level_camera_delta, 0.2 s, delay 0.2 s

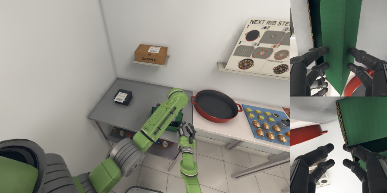R 261 658 371, 20 6 98, -95 -24 21, 17, tips 18 -16 147, 18 16 146, -18 16 147, -18 -17 147. L 162 604 427, 8 94 34, 20 -35 92, 39, tips 18 28 146, 18 -27 146, -18 -27 147, -18 27 147. Base. Camera 749, 0 72 69, 100 0 0

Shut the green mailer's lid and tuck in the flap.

R499504499499500499499i500499500m500500500r500500500 L497524487522500495501i500500501m500500500r500500500 B500500500
